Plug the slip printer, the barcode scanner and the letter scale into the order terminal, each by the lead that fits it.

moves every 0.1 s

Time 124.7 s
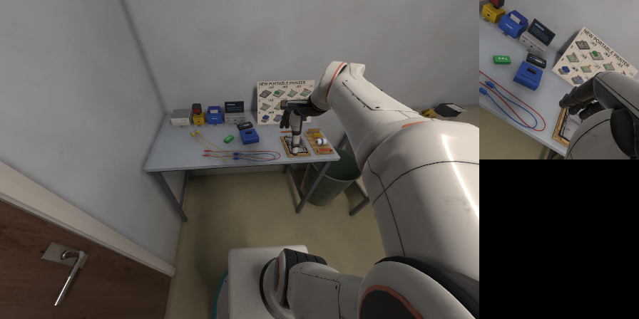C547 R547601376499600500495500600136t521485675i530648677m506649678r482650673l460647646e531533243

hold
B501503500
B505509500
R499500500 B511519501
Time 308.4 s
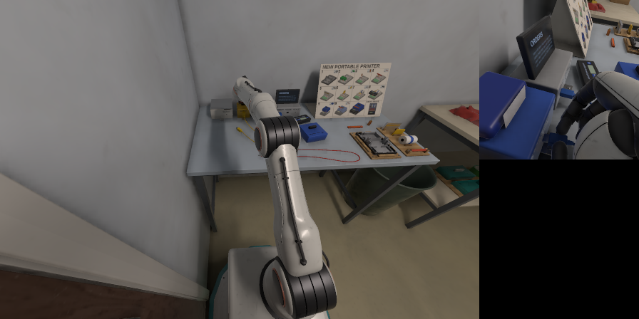C547 R535633466499590544600500502002t522551654i525583657m510564590r486560580l469559573e522565332

hold
hold
hold
Rt506522490i505478487m500500499r499501499l500500499
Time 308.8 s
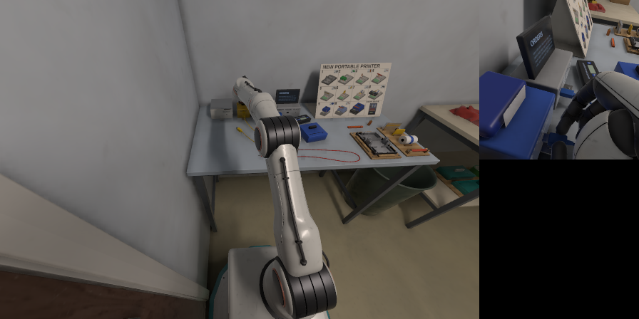C547 R535633466499590544600500502002t522551654i525583657m510564590r486560580l469559573e522565332

hold
R500499498
R501500496
R501500496
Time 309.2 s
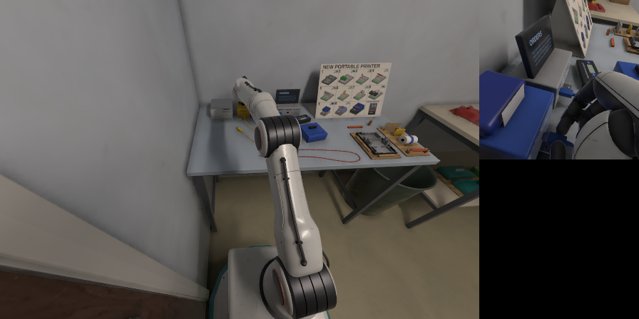C547 R535634465499590544600500502002t524551655i525583657m510564589r485561579l468559572e522564331

R503499498499499500500
R503498500
R502499503
R500499504
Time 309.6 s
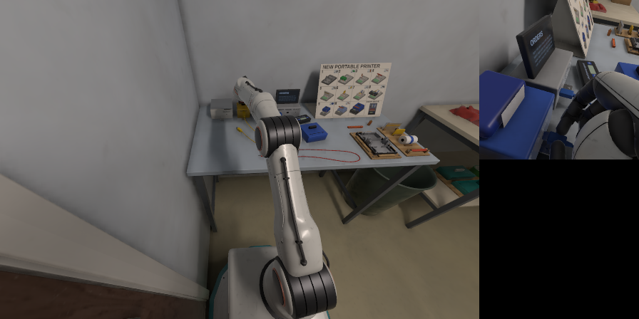C547 R535634466499590543600500503002t524551655i525583657m510564589r485561579l468559572e523565332

R499499504
R501499499500500500500
R502500499
hold
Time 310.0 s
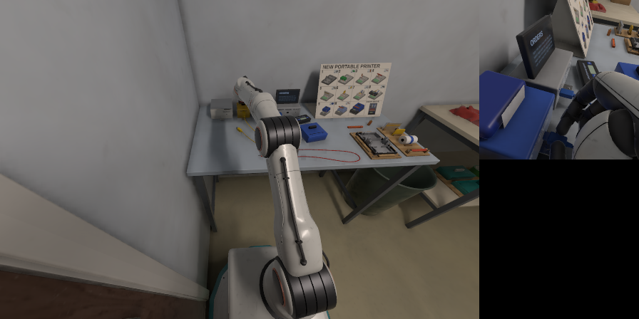C547 R535634466499590543600500502002t523551655i525583657m510564589r485561579l468559572e523565332

hold
hold
hold
R501499498
R502499496
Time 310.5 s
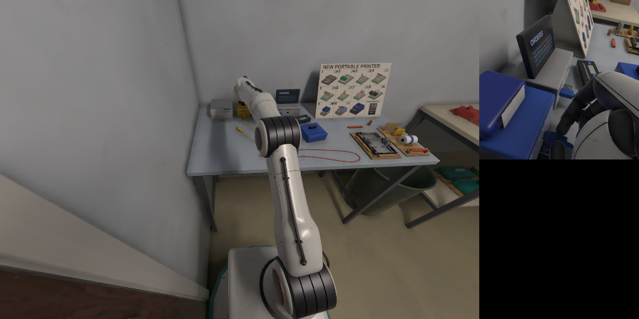C547 R535634466499590543600500502002t524551655i525583657m510564589r485561579l468559572e523565332

R501499495
R499499497
R497499500501501500500
R498499502
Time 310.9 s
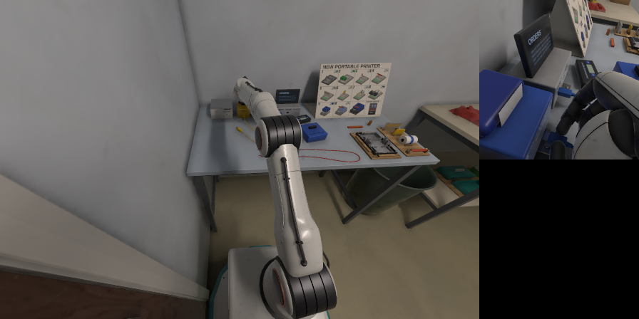C547 R535634465499590544600500502002t524551655i525583657m510564589r485561579l468559572e522564331

R499499504500500500500
R501499504
R501499503
R501500502
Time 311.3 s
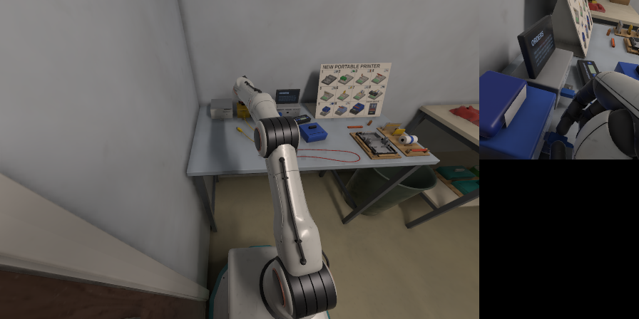C547 R535634467499590544600500502002t523551655i525583657m510564589r485561579l468559572e522566333

R501499499
R501499499
hold
hold
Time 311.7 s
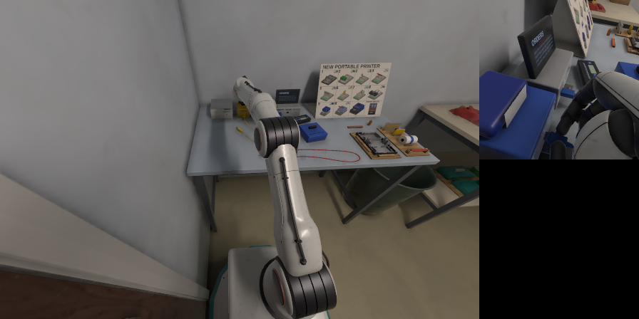C547 R535634467499590544600500502002t523551655i525583657m510564589r485561579l468559572e522566333

hold
hold
R500500502
R500500505
R500500506
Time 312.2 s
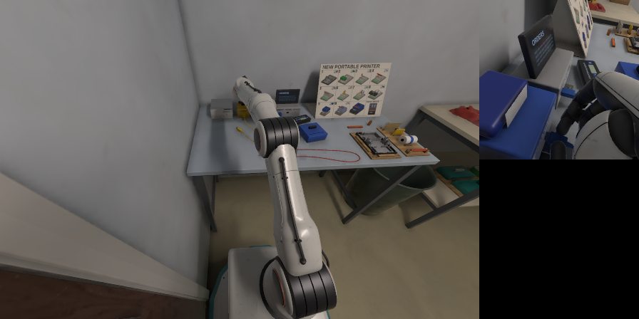C547 R535634467499590544600500502002t523551655i525583657m510564589r485561579l468559572e522567333

R500499505
hold
R499499503
hold
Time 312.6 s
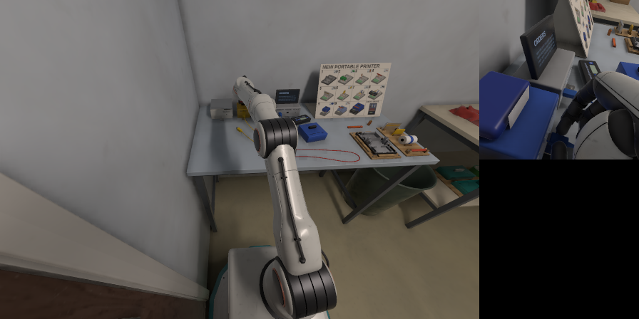C547 R535634468499590544600500501001t522551655i525583657m510564589r485561579l468559572e522568334

hold
hold
R500499503
R500499504
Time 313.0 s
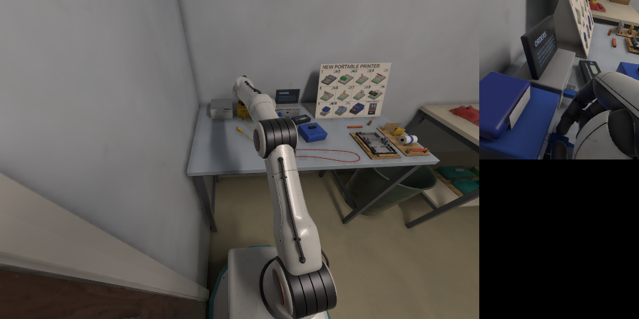C547 R535634468499590544600500501001t522551655i525583657m510564589r485561579l468559572e522568335

R499500505
R499500505
hold
hold
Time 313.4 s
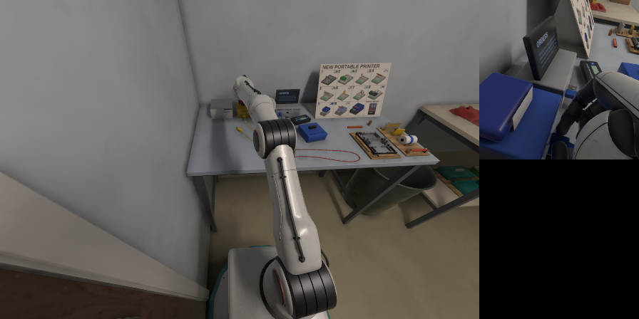C547 R534634469499590544600500501001t521551655i525583657m510564589r485561579l468559572e522569335

hold
R500500500t508522489
R500500497
R500500496
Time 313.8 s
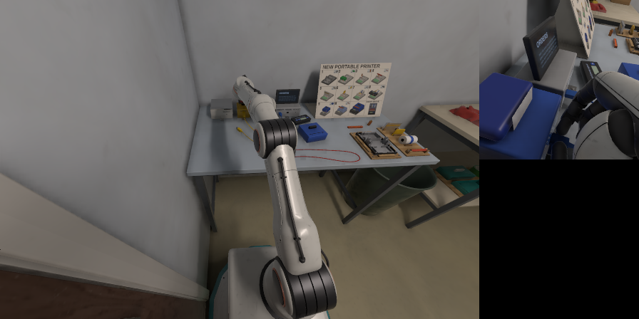C547 R535633469499590544600500502002t522551655i525583657m510564589r485561579l468559572e522568334

hold
hold
hold
Rt503516492i503485491
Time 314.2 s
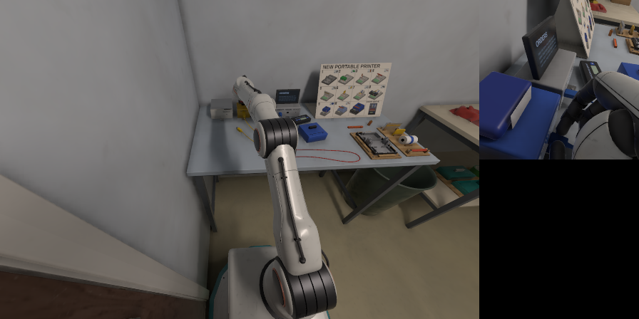C547 R534633468499590544600500502002t524550655i525582657m510564589r485561579l468559572e522568334

Rt501505498i501495498
Rt500499500i500501500
Rt500498500
Rt500497500i500502500
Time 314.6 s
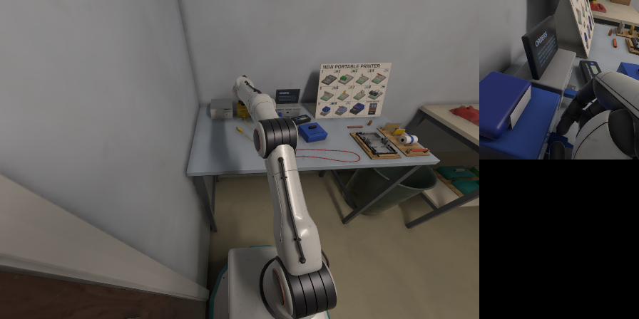C547 R534634468499590544600500502004t524549655i525584657m510564589r485561579l468559572e522568334

Rt500497500i500503500
R501499499t500494500i499507500m500499503r500499502l500499502
Ri499507500m500498509r500498506l501498505
Ri499504500m500497511r500499505
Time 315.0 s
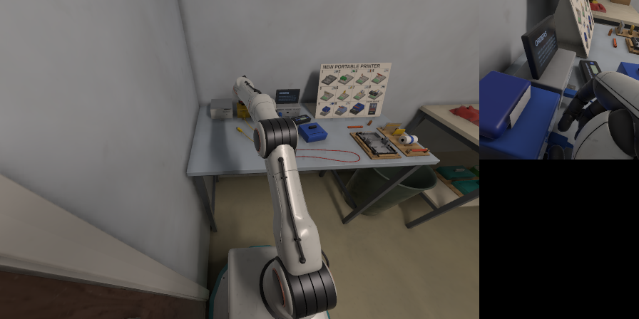C547 R535634468499590544600500502012t524543655i525591657m510562595r485559584l469557576e522568334

Rm499499510r500498509l501498507
Rt500500499m499500507l501500505
Rr500499506l500500504
R500498499i500499500m500501502r500500503l501500502
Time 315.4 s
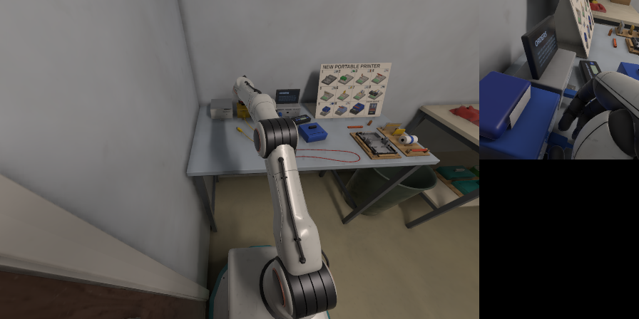C547 R535634468499590544600500502013t524543654i524592657m509561604r486557591l469557581e522568334

R500495499m500501502r500500502l501500502
R501489498l501500502
R501481495l501499502
R501477492
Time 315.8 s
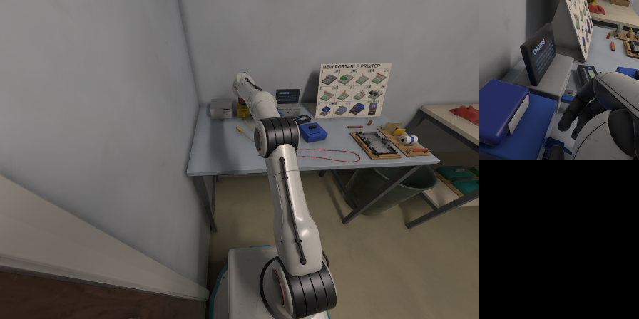C547 R535628467499590544600500502013t524543654i524591657m509562605r486557593l470556584e522566333

R501484494
hold
hold
hold
